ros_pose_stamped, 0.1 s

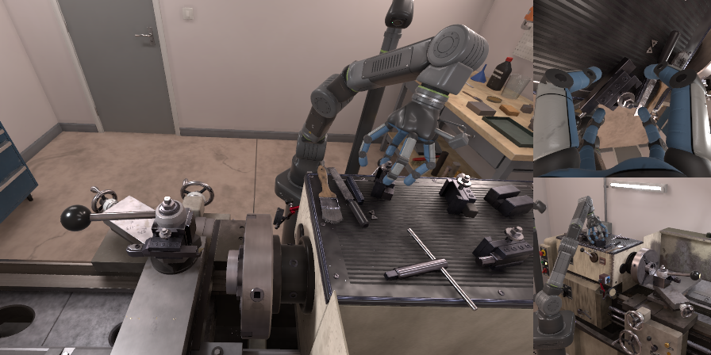R 319 394 278, 33 -7 -94, 38 -91 19, 83, tips 0 -50 146, 52 0 147, 0 50 147, -53 0 147. Camera 865 540 633, -58 -53 -62, -70 71 5
pose: {position: {x: 0.3192, y: 0.3944, z: 0.2785}, orientation: {x: 0.964, y: 0.207, z: 0.156, w: 0.067}}
gripper: {position: 0.0835}
thumb: {thumb_x: 0.0000, thumb_y: -0.0497, thumb_z: 0.1463}
index: {index_x: 0.0525, index_y: -0.0001, index_z: 0.1467}
middle: {middle_x: 0.0001, middle_y: 0.0497, middle_z: 0.1469}
ring: {ring_x: -0.0530, ring_y: -0.0003, ring_z: 0.1467}

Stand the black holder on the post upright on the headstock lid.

pose: {position: {x: 0.3195, y: 0.3898, z: 0.3106}, orientation: {x: 0.961, y: 0.201, z: 0.183, w: 0.047}}
gripper: {position: 0.0834}
index: {index_x: 0.0502, index_y: -0.0001, index_z: 0.1467}
middle: {middle_x: 0.0001, middle_y: 0.0501, middle_z: 0.1469}
ring: {ring_x: -0.0504, ring_y: -0.0003, ring_z: 0.1468}
